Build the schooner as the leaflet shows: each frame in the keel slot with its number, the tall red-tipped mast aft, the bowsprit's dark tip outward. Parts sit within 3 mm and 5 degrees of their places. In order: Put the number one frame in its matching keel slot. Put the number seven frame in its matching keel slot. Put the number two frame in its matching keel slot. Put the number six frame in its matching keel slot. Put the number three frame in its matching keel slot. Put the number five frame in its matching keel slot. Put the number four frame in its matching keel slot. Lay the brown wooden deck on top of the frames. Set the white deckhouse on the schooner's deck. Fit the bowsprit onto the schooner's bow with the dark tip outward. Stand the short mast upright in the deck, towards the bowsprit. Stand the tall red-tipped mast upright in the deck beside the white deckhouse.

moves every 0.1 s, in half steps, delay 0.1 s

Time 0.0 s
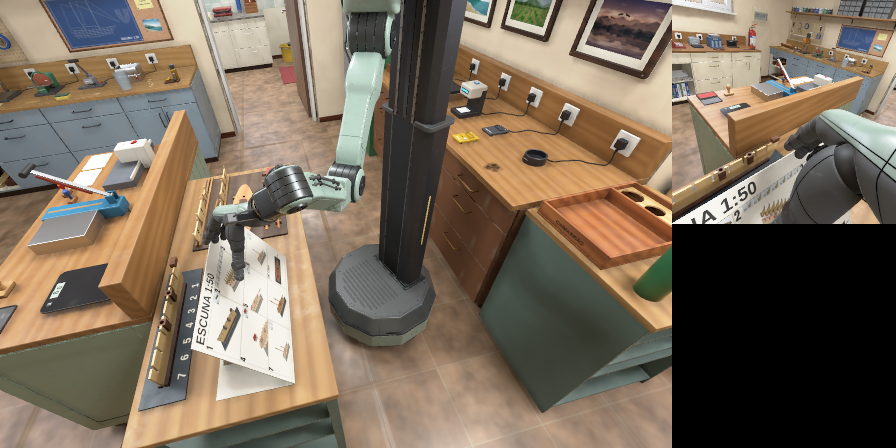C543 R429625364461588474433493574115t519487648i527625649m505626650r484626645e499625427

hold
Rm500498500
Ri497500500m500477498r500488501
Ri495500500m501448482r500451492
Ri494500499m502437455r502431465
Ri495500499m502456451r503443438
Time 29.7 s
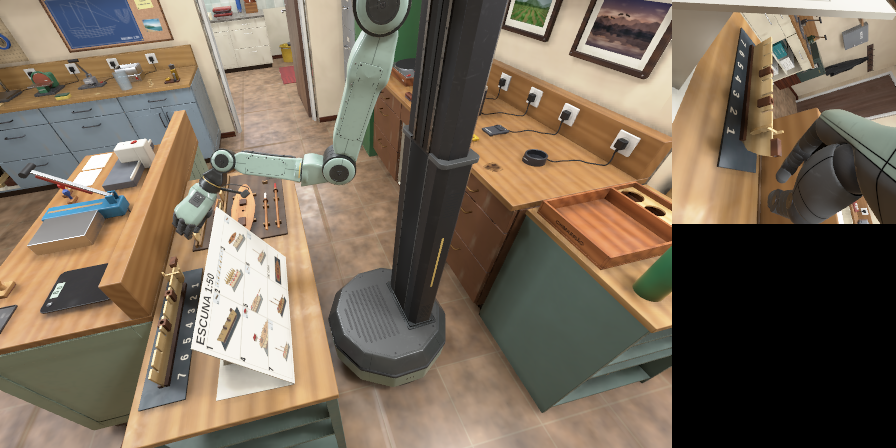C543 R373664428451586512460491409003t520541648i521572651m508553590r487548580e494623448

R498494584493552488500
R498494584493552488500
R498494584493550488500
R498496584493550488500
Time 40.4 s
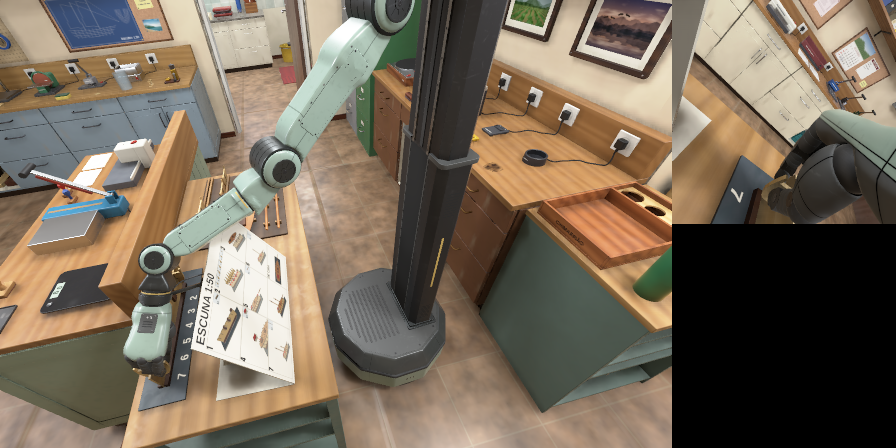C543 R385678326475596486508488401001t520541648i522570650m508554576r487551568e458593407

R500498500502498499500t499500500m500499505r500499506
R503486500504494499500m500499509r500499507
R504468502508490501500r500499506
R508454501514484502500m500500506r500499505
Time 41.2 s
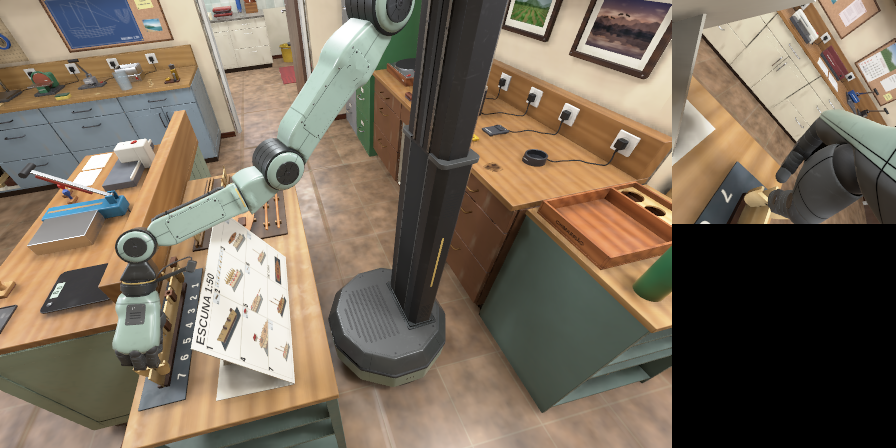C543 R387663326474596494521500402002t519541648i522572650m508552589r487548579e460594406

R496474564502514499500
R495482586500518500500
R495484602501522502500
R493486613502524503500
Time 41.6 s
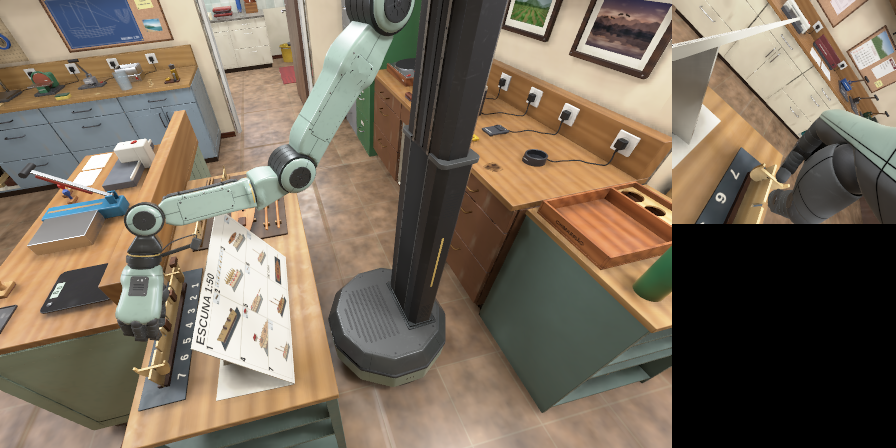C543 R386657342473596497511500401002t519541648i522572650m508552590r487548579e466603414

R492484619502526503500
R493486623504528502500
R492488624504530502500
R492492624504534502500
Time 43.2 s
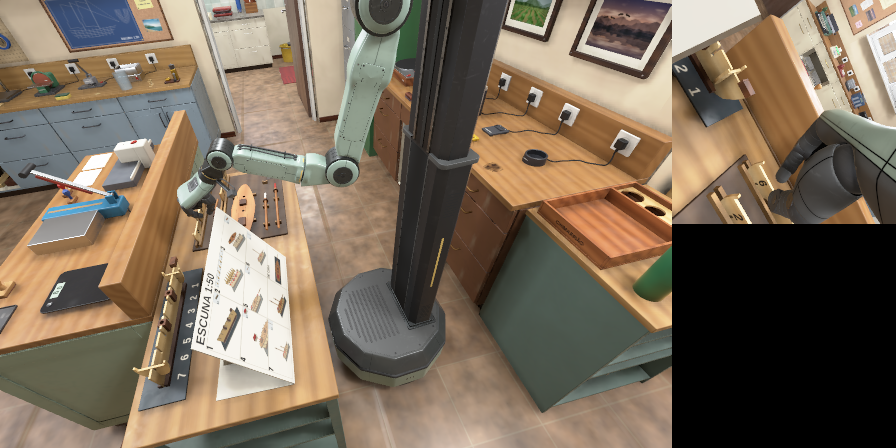C543 R379659446487592537407502463002t519541648i522572650m508552590r487548579e496623446

R494556558505526504500
R497558535502514503500
R498546517
R499530506
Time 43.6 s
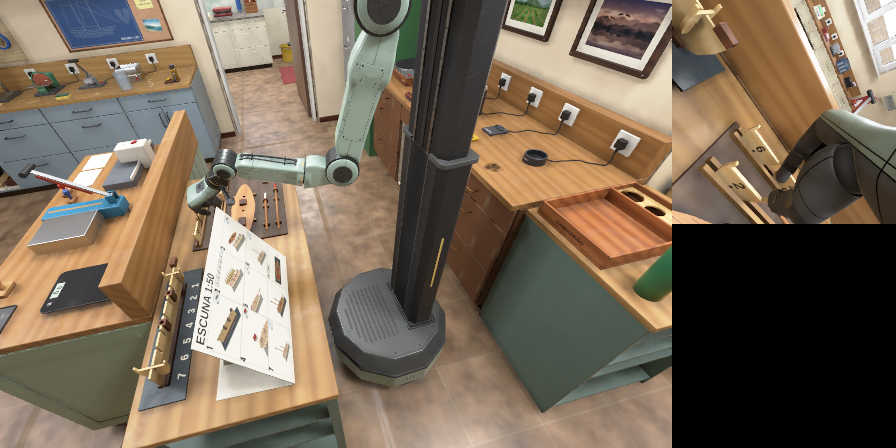C543 R378670457492591541402500480002t519541648i522572650m508552590r487548579e497623447

hold
R500504500
hold
hold
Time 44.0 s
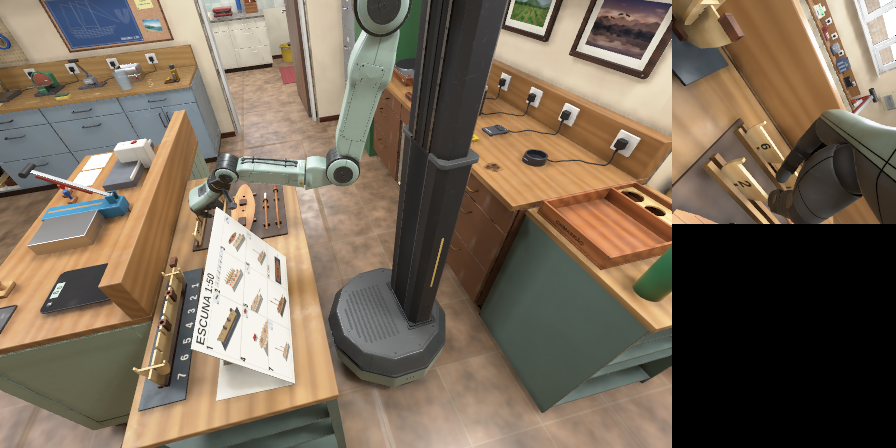C543 R377673458491591541402500480002t519541648i522572650m508552590r487548579e497623447

R500514503t500496500i499504500
R499528506502502499500
R498534507
R498536507
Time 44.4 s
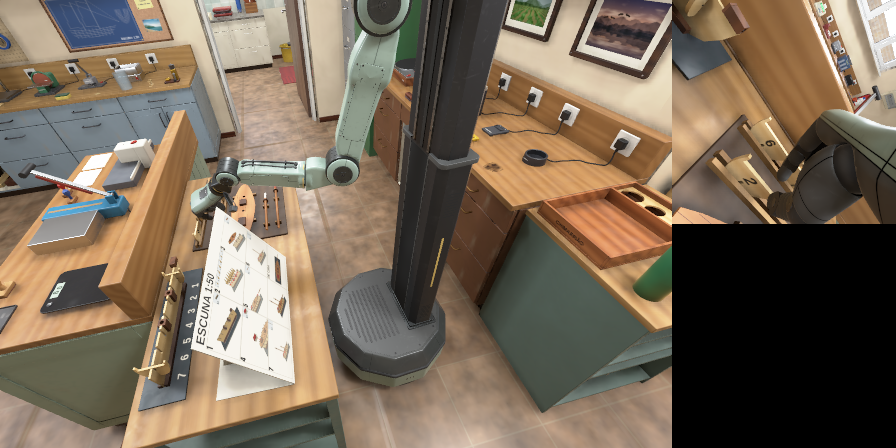C543 R377677458492591542402500481007t519538648i521575650m508552590r487548579e497623447

R499534506
R499528506
R500514503
R501504502
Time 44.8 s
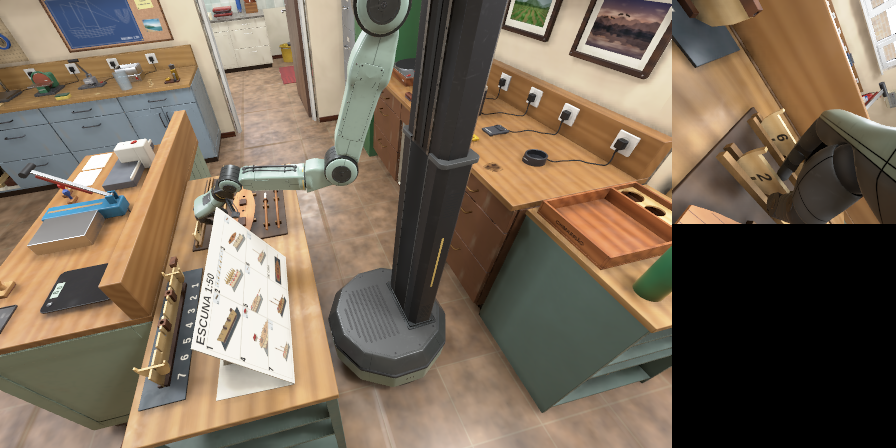C543 R377684460492591542402501481007t519537648i521575650m508552590r487548579e496623448

hold
R500500500
Rt500501500i500499500
Rt500504500i500496500
hold
Rt500503500i500496500
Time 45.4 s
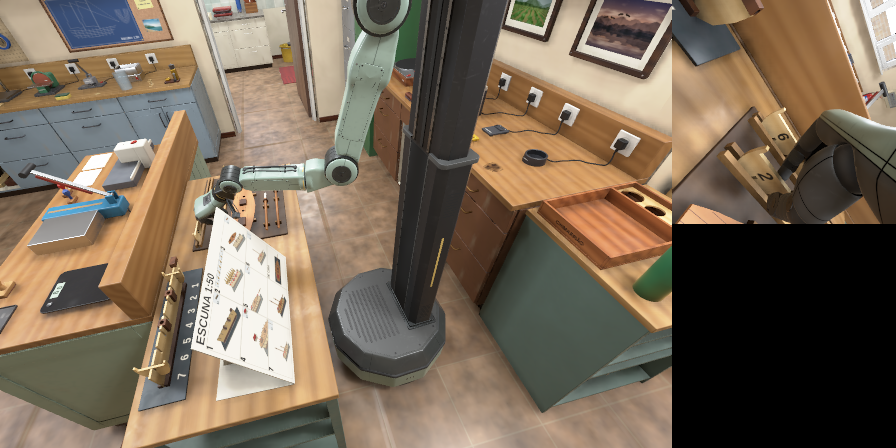C543 R377684460492591542402500481005t519538648i521574650m508552590r487548579e496623448

Rt500503500i500496500
Ri501496500
Rt500503500i501496500
Rt500503500i501496500
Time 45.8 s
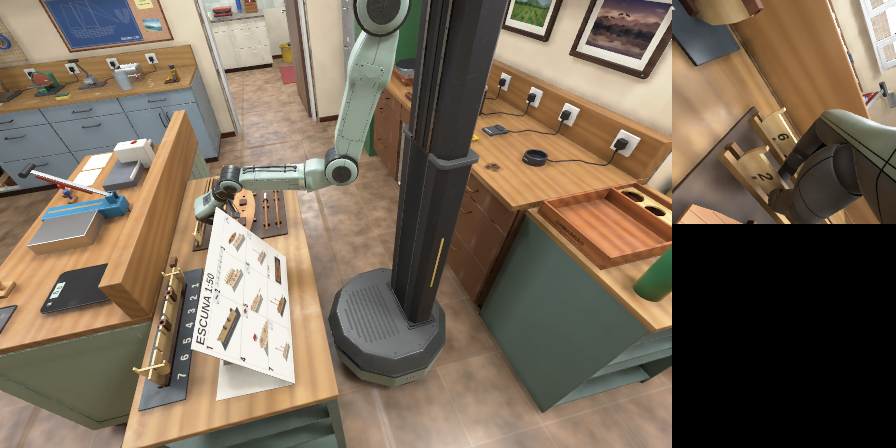C543 R377684460492591542402500481000t520543648i522569650m508552590r487548579e496623448

Rt500503500i500496500
Rt500499500i500499500
Rt501504499i501495498m500500499r500500499
Rt501511497i502490496m500500496r500500497
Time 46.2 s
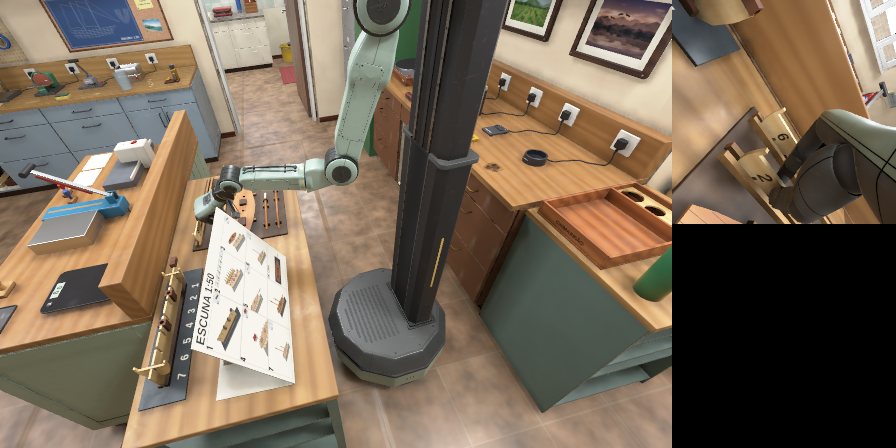C543 R377684460492591542402500481000t519544649i522566651m508552590r487548579e496623448

R500498500t501515495i502486495r500500496
R500488500i502487495m500500496r500500496
R502476499i502486494m500500496r500500497
R502462499m500500496r500500497
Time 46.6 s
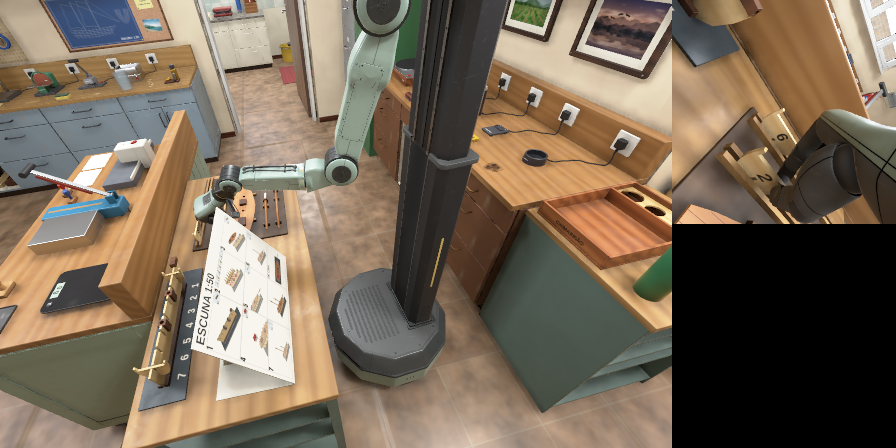C543 R377683460492591542402500481000t520546648i522565650m508552585r487548575e496623448

R500452500m500500496r500501497
R500444500t502513496i502486495m500500496r500501497
R500440500m500500496r500501497
R500452500
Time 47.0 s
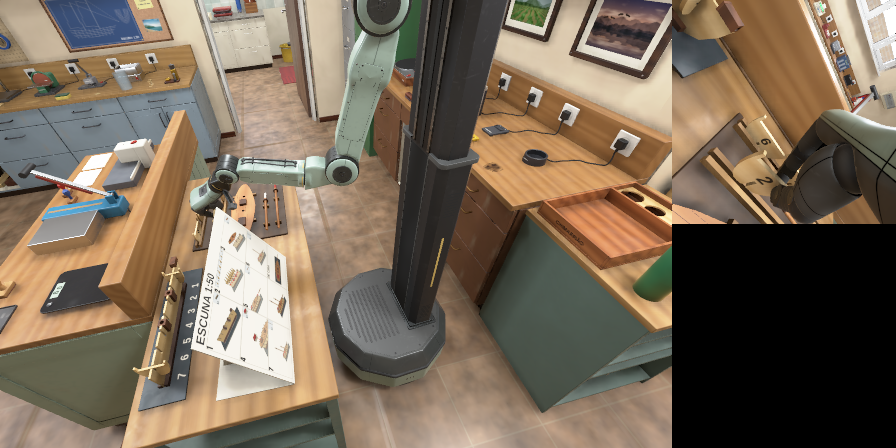C543 R377673460492591542402500481000t519546648i522565650m508552580r487549571e496623448

R498468501m500501497r500501498
R500484500
Rr500501498
hold
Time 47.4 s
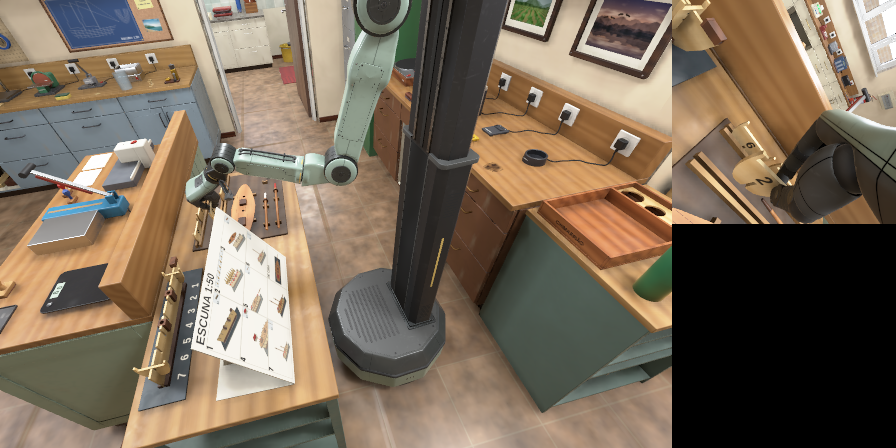C543 R377665460492591542402500481000t519546648i522564650m508553576r487550569e496623448

hold
R498496487500492500500
R493490470498484501500
R490484450498472501500
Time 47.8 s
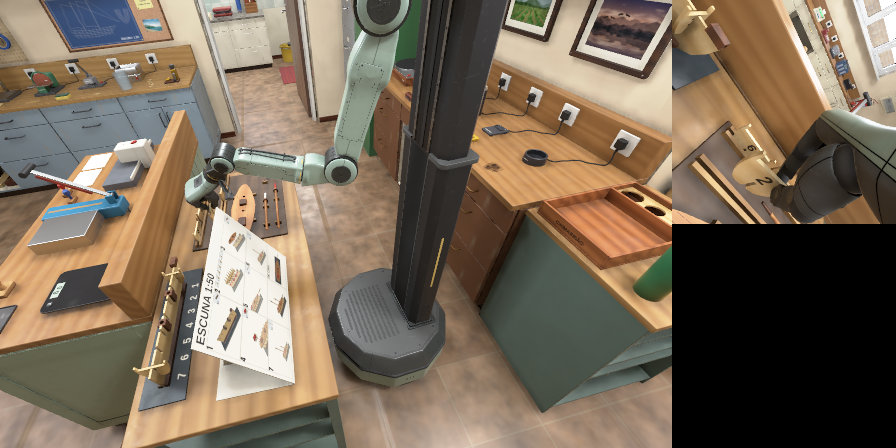C543 R377664458490591541403500477000t519546648i522564650m508554576r487551567e496623447

R489478433497462502500
R486474418496454501500
R483472408496448501500
R481470402494446502500
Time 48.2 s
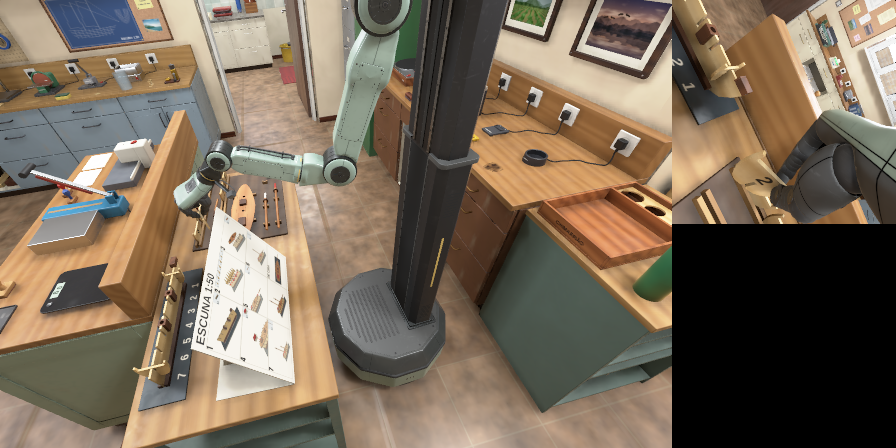C543 R373659442478591535414499449000t519546648i522564650m508554576r487551567e494623447

R482470401493446500500
R479468400493444500500
R481472402494444502500
R481480402494444502500t503513496m500501500r500501500
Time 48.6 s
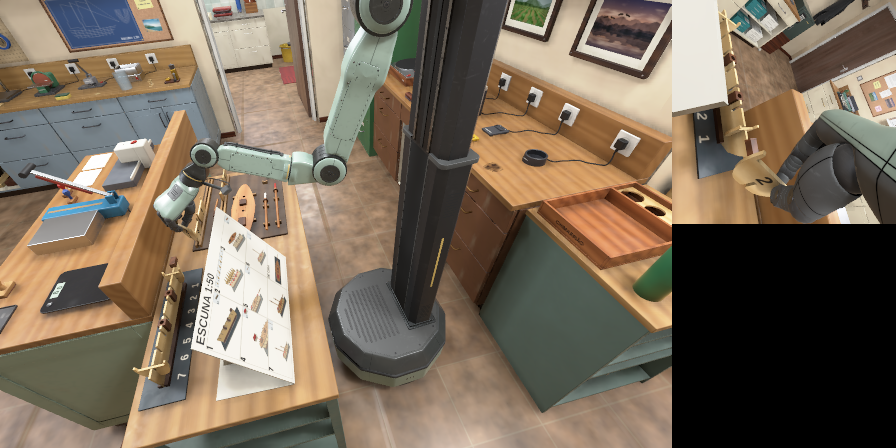C543 R369653419465592520442496419000t519546648i522564650m508554576r487551567e487620445

R479488400493444500500
R479502403493444500500
R479514406496444501500
R482522416496450501500
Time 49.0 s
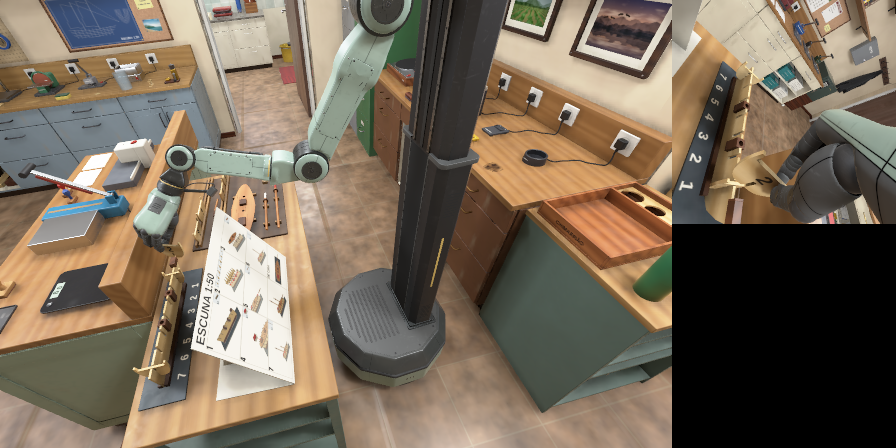C543 R364652397460592501480492402000t519546648i522565650m508554576r487552567e474614441

R484524429494460499500
R490532450494472499500
R494536469496482501500
R498538487498490501500
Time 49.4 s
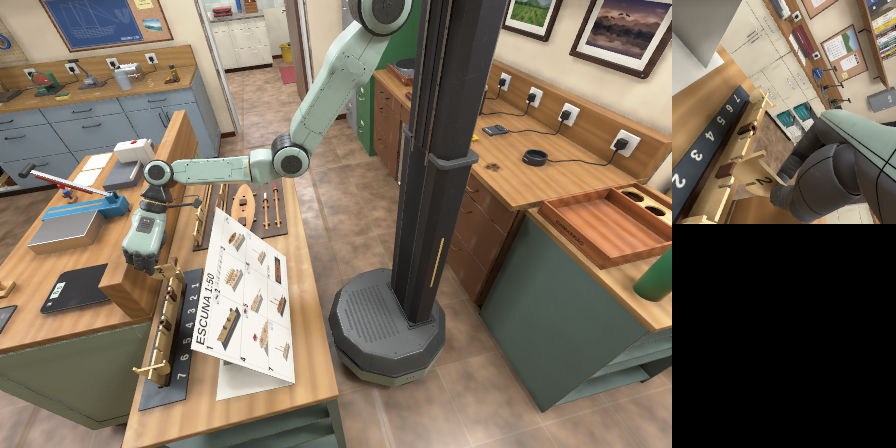C543 R361658383461591488507490401000t519546648i522565650m508554576r487552567e462606436

R499532496
R502518499
Rt504513495
R500500500
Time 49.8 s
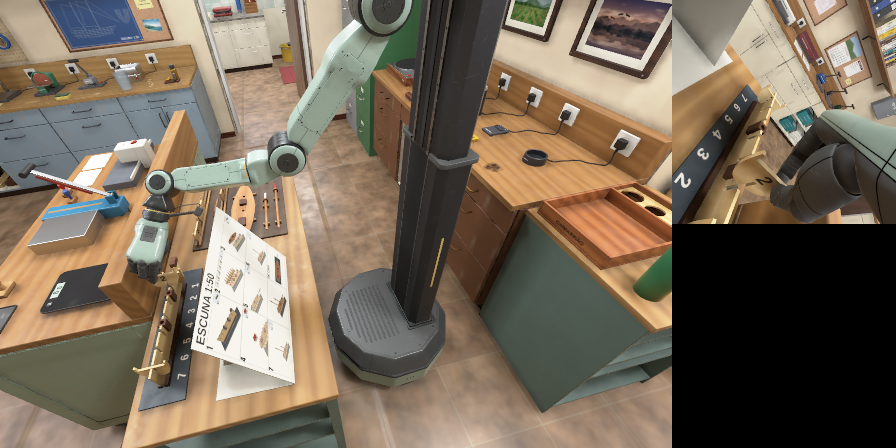C543 R361663381461591486510489401000t519546648i522565650m508554576r487552567e459604436

hold
R498502501
R497508502
R497518502502498499500
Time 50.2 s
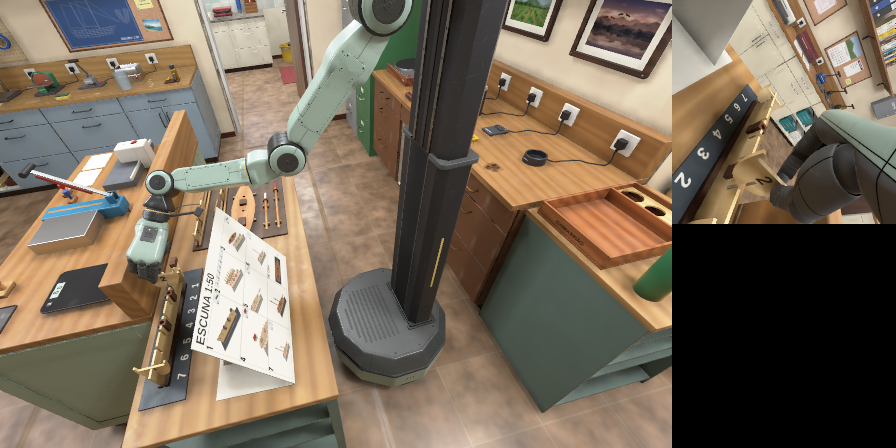C543 R361664381461591486510489401000t519546648i522564650m508554576r487552567e459604436

R498526501
R498530501
R501528502
R501524502
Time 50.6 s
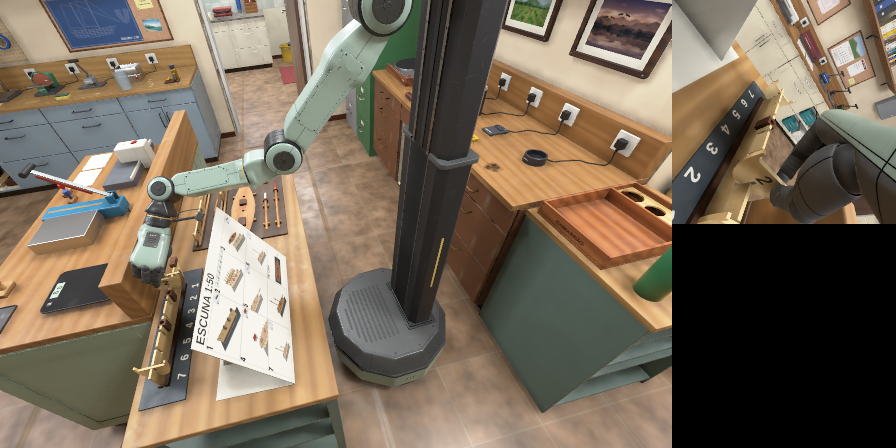C543 R360670382462592487511490401000t519546648i522564650m508554576r487552567e457602435

R500524500
R500524500
R500524500
R503524500
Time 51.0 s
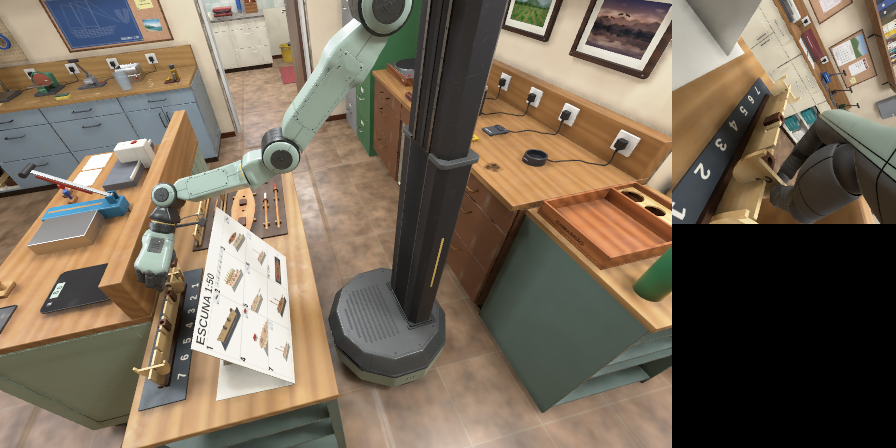C543 R360675382462591487511490401000t519546648i522564650m508554576r487552567e456601435

R503516500
hold
hold
hold
hold
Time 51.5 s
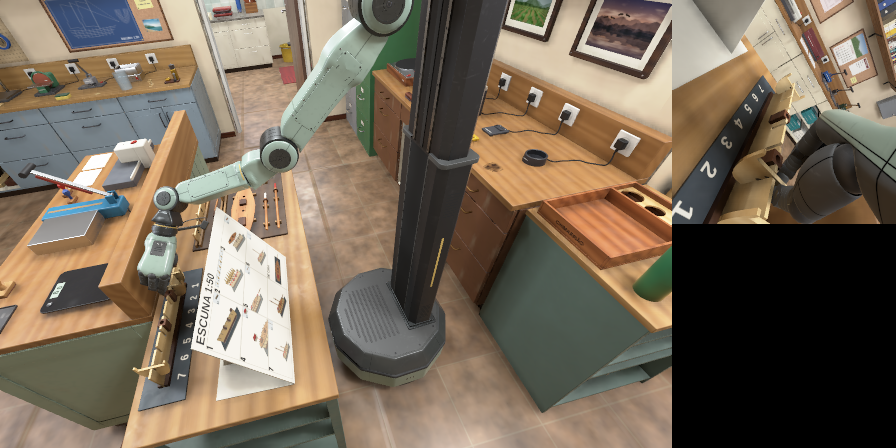C543 R361678382462591487511490401000t519546648i522564650m508554576r487552567e455600435

Rt503510497i502490496
Rt501503499i501497499
Rt500499500i500501500
hold
Rt500499500
Ri500501500
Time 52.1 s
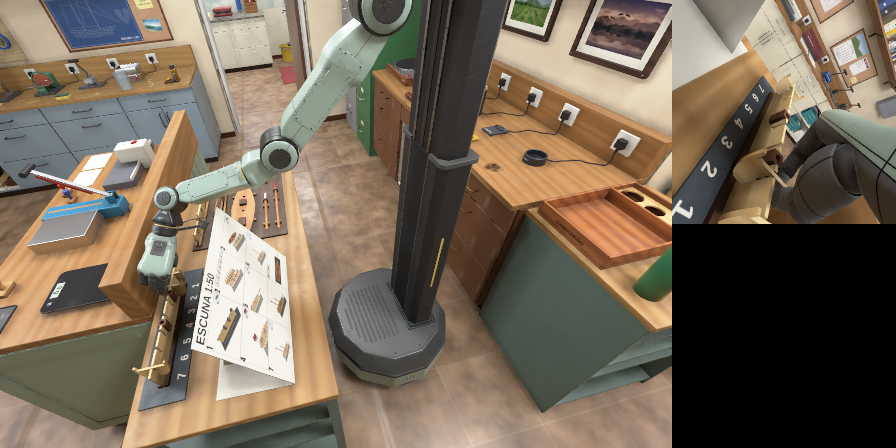C543 R361678382462591487511490401000t519544648i522566650m508554576r487552567e455600435

Rt500497500i499503500
hold
Ri499503500
Rt501501500
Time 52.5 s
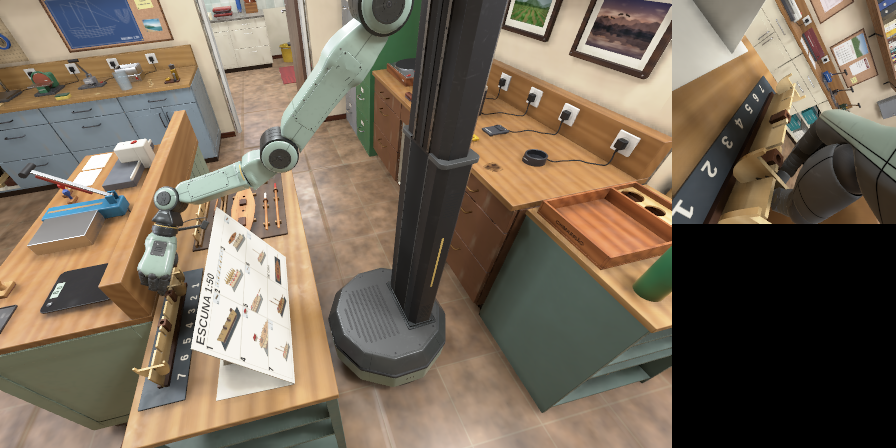C543 R361678382462591487511490401000t519542648i522568650m508554576r487552567e455600435

R500496500i500502500
R503484500504496502500
R508470501508490504500i500502500m500498503r500499503
R513456500509486506500t500499500m500499504r500499506
